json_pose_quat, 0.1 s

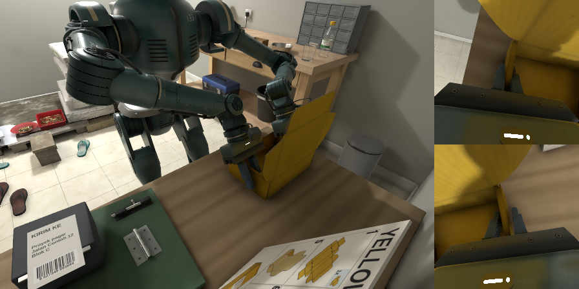R 534 -27 852, 57 0 -82, 1 -100 0, 24. L 530 183 850, 57 2 -82, 2 -100 -1, 9. Base. Camera 797 -393 1286, -61 53 -59, 64 77 3
{"right": {"position": [0.534, -0.027, 0.852], "rotation": [0.001, 0.954, 0.005, 0.299], "gripper": 0.024}, "left": {"position": [0.530, 0.183, 0.850], "rotation": [0.006, -0.955, -0.009, -0.296], "gripper": 0.009}, "base": [0.000, 0.000, 0.000]}

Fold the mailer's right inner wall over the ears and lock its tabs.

{"right": {"position": [0.535, -0.028, 0.866]}, "left": {"position": [0.531, 0.182, 0.847], "gripper": 0.026}}
